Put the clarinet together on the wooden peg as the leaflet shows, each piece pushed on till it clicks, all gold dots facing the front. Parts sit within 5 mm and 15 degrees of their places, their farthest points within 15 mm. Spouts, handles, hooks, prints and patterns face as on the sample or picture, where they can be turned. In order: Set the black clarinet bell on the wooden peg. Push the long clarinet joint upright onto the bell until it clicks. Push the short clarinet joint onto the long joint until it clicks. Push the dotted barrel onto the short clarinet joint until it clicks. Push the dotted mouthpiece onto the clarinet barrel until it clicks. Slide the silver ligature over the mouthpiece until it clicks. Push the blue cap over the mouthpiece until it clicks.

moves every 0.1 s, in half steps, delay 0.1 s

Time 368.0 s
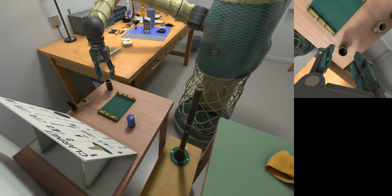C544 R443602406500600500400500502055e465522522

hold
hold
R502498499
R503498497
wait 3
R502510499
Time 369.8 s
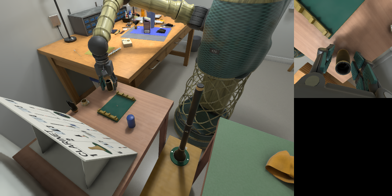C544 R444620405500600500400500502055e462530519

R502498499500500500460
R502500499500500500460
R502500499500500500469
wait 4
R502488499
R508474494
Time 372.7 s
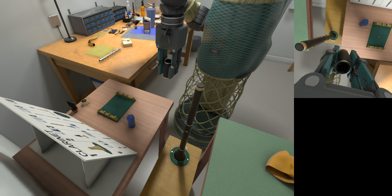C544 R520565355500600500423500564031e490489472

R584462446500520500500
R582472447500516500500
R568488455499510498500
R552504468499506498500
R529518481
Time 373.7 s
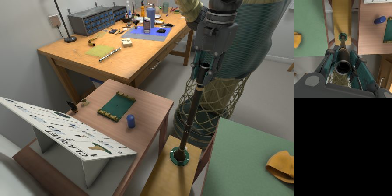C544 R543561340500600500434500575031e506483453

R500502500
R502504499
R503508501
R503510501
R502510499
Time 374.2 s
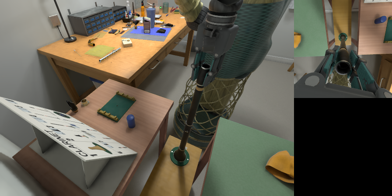C544 R543563341500600500434500575031e506483452

R502510499
R502512499
R500512500
R500510500
R500510500
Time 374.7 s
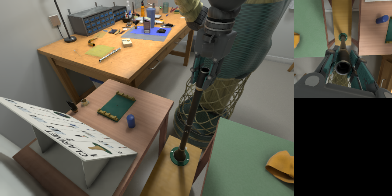C544 R543566340500600500434500575031e506484452

R500510500
R502510499
R502510499
R501512502
R500514500
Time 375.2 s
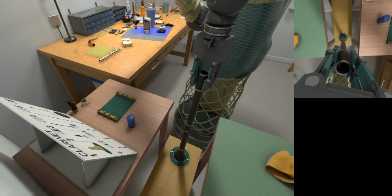C544 R543568340500600500434500575031e505485451

R500514500
R500514500
R499520498
R499524498500500500500
hold
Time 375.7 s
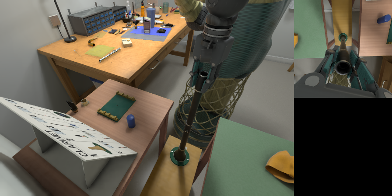C544 R543569340500600500434500575031e505485451

hold
R500522500
hold
R500520500
R500512500
R500504500502500499519
R500502500
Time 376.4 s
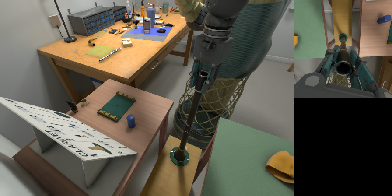C544 R543569340500600499434500575031e505485451

hold
hold
R500496500
R499486498
R500470500
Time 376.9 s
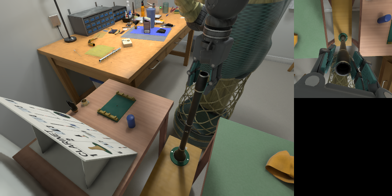C544 R543569340500600500434500575050e505485451

R503442501
R500418500
R488414503
R470424506
R444446510500498500500
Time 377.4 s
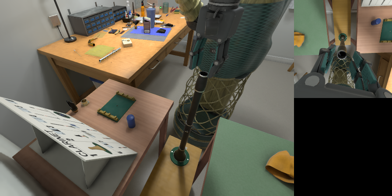C544 R541551341500600500434500575050e507480454

R417466515
R400490520500496500500
R394508522500494500500
R394522520501494502500
R394528520501496502500
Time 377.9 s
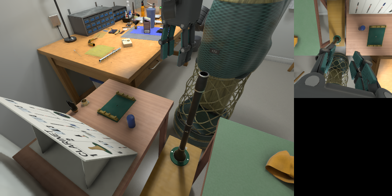C544 R517547345500600500431501572050e499483463

R396532520501496502500
R396536521501496502500
R398540521500496500500
R399542518500494500500
R399542518501494502500
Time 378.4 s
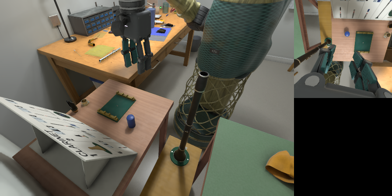C544 R489556351501600500428501569050e488492470

R400544520501496502500
R403544521498496501500
R400546520498496501500
R402546519501494502500
R401546517501494502500
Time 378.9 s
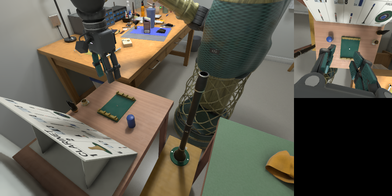C544 R461568356501600500425501566050e479503474

R402544519501496502500
R403546521501496502500
R402548519499496503500
R403548517498496501500
R404548518500494500500
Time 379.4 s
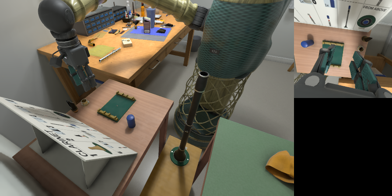C544 R434581361500600500422500562050e473514475

R404548518
R412546517499496503500
R424544514
R450536510
R476526504
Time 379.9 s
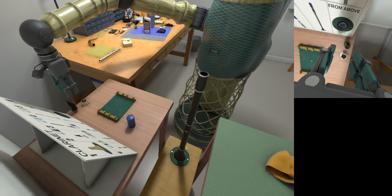C544 R411594366501600500420501560050e469527471

R493510499501500502500
R501500497
hold
hold
R500512500
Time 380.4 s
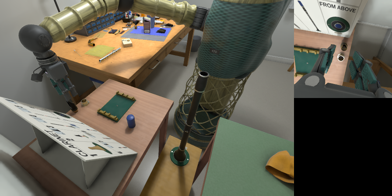C544 R409596366500600500420500560050e469529469

R500526500
R500548500
R498564501
R500564500
R500552500
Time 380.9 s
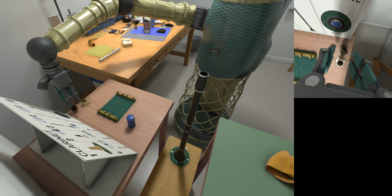C544 R408608366500600500420500560050e468534469

R502536499
R502522499
R502512499
hold
hold
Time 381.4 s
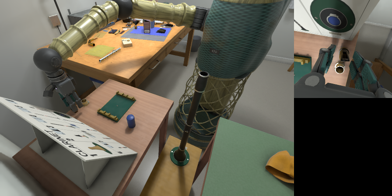C544 R408616366500600500420500560050e467538469

R500498500500500500460
R500498500500500500460
R502500499500500500460
R502500499500500500476
hold
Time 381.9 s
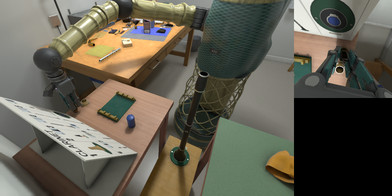C544 R408616366500600500420500560023e467538469

hold
R502488499
R506472500
R528454495
R553442491
R573436487
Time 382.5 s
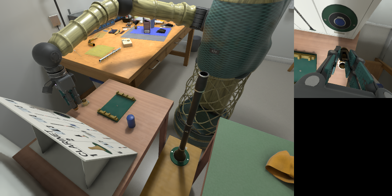C544 R412609365500600500420500560023e467535470

R584436484500502500500
R590440482
R590442482499502498500
R592444481
R594444481501502497500
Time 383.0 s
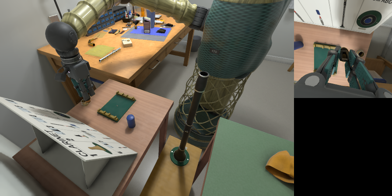C544 R435593361499600499421500561023e470521475

R594444481502502499500
R594446481500502500500
R594446482499502498500
R593448483
R593448483502502499500
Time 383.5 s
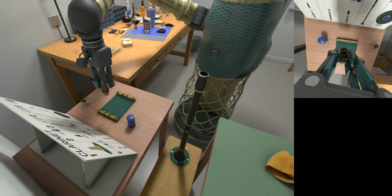C544 R460578357499600499422500562023e475509475

R596448480502504499500
R596448480
R594448482499502498500
R593450483
R594450482
